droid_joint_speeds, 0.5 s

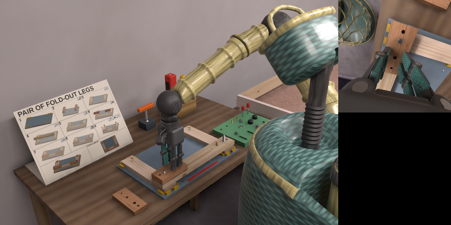R joints 122 17 69 120 113 67 -11, 527 104 104, 0 1 -100, 98 21 0, 30. Torso joints 503. Camera -418 644 862, 77 -44 -46, -52 -85 -5

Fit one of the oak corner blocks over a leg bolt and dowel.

[-0.04, -0.02, -0.05, 0.01, -0.07, -0.05, 0.03, 0.74, 0.000]
